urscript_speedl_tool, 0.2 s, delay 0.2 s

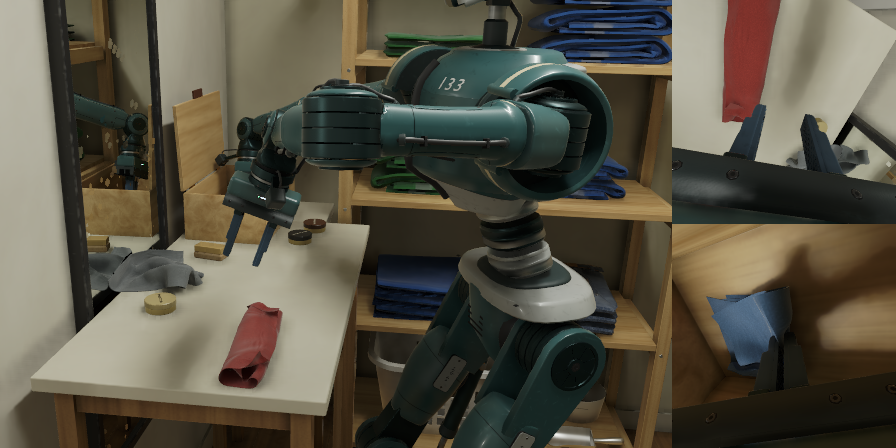R -219 506 1712, -4 94 -34, 14 34 93, 3. L -141 380 1050, -34 94 4, -94 -34 2, 38. Base. Camera 542, 1 30 95, 100 -2 0

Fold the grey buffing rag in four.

speedl(in_tool([0.000, 0.000, 0.000, 0.00, 0.00, 0.00]), a=5) # right
rq_move(176) # right
speedl(in_tool([0.000, 0.000, 0.000, 0.00, 0.00, 0.00]), a=5) # left
rq_move(166) # left
set_base([0.000, 0.000, 0.00])
